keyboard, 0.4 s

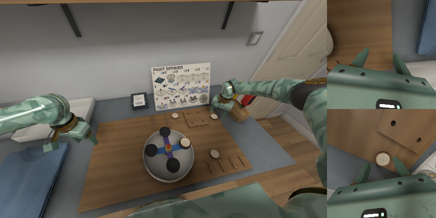R 349 548 467, -1 100 -1, -78 0 62, 65. L -331 437 218, 0 100 1, -99 0 15, 70. Base. Head -12 47. Camera 605, 0 73 68, 100 0 0

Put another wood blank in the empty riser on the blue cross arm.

R> a2 f18 w4
